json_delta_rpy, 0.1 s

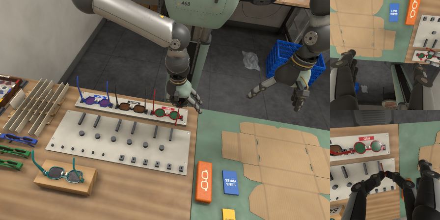R 454 -10 176, -8 15 -99, 3 99 15, 0, tips 0 -8 144, 23 82 144, 0 6 146, -23 84 142. L 486 291 327, 0 0 -100, 0 -100 0, 126, tips 0 76 145, 23 -74 147, 0 -74 147, -23 -74 147. Base. Camera 991 -34 815, -61 -4 -79, -16 98 8

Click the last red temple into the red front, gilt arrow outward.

{"right": {"position": {"x": -16.6, "y": 4.4, "z": 0.6}}}
